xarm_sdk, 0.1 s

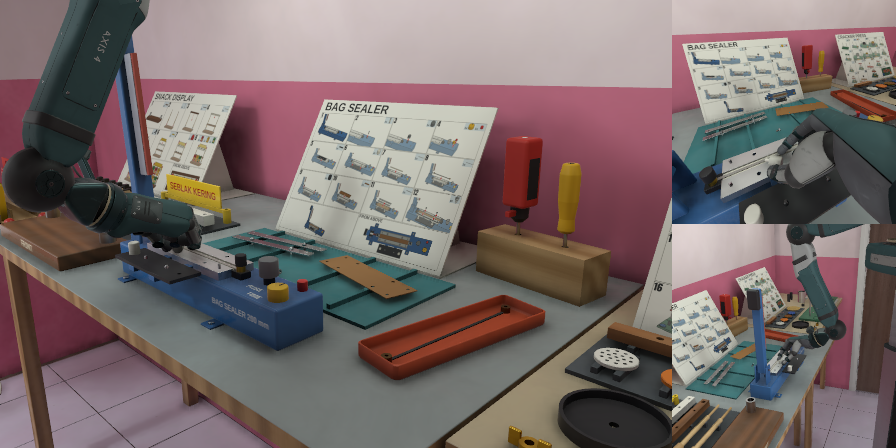R 350 -269 881, 72 -3 -70, -2 -100 2, 10, tips 15 29 125, 15 65 126, 6 43 74. Base. Camera -499 -459 1138, 96 -5 -26, -6 -100 -1
arm.set_servo_cartesian([349.8, -269.5, 881.3, 178.2, -45.9, 0.0])
arm.set_gripper_position(92)
arm.move_thumb(14.7, 28.8, 124.6)
arm.move_index(15.3, 64.9, 126.1)
arm.move_middle(6.2, 43.3, 74.1)
base.move(0.0, 0.0, 0.0)

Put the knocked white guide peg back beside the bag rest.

arm.set_servo_cartesian([350.7, -272.1, 880.4, 180.3, -42.1, 0.0])
arm.set_gripper_position(89)
arm.move_thumb(14.7, 28.9, 124.6)
arm.move_index(14.6, 64.1, 126.2)
arm.move_middle(6.1, 43.2, 74.0)
